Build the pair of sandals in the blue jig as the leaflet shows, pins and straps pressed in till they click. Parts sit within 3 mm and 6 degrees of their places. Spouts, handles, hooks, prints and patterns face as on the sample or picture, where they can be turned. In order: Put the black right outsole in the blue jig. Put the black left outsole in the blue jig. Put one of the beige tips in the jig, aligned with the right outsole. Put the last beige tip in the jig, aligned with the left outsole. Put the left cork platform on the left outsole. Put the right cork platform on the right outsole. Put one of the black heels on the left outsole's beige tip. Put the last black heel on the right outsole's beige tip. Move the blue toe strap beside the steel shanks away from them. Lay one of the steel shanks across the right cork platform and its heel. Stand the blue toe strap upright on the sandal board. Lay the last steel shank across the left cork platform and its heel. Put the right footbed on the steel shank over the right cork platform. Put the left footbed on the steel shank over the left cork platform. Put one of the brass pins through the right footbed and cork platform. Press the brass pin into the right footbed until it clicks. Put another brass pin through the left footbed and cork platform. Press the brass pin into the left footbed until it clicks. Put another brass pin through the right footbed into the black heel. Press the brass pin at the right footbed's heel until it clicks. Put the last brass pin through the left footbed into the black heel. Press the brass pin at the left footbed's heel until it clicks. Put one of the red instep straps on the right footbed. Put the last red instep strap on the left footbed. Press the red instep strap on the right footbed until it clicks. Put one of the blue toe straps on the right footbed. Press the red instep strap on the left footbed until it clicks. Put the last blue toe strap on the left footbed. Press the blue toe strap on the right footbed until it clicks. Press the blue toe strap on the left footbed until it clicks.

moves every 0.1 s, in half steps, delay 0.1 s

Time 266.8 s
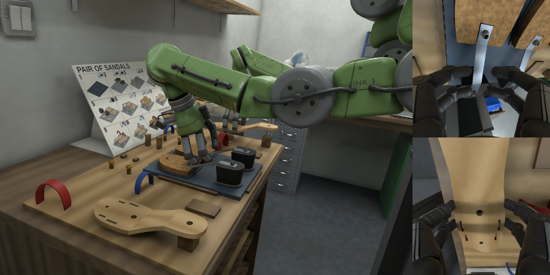C519 R532576501500600500457500410072t518454647i518541646m482545647r482451646e590525451 L505571415544588516519474595027t518521631i518478631m482478631r482521631e542519362

R477456455 L485498477498502507500t500513505i500485507m500485507r500515507
R462452425 L477498463498504509500t500514511i500482514m500482514r500518514
R450466402 L470500452497504513500t500517515i500485514m500485514r500516514
R443486387 L465498448498504515500t501517510i500482509m500482509r500518509
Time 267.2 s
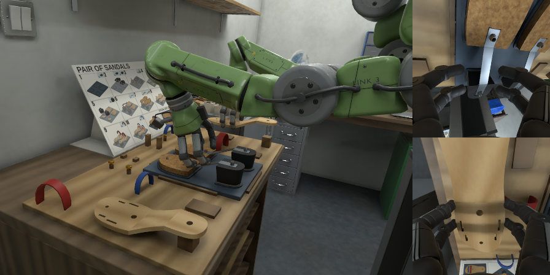C519 R526568489500600501457501410072t518454647i518541646m482545647r482451646e589522447 L502571410540591514522476594060t518537639i518461640m482461640r482539641e543518360

R440496382 L462498446498506515500t501517505i500485504m500485504r500515504
R440498382498500499500 L462498446496506516500r500511501
R440502384 L462500446496506516500t500507500
R443508387e464502481 L462500446496506516500
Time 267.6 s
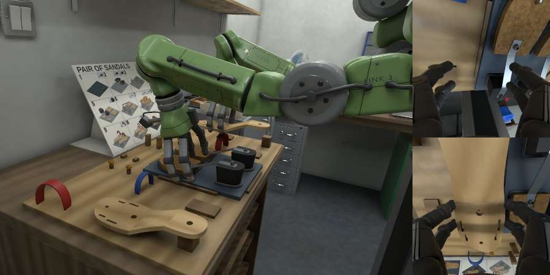C519 R514567465501600501457501410072t518454647i518541646m482545647r482451646e584523443 L493571398530595511528480594095t519555647i518444647m482444647r482556647e544517357

R453524405e480498489 L464502446496506514500i500499500e501510489
R465538429 L464504446496506516500
R480534458 L464508446494506516500
R491518484 L465508448494506516500
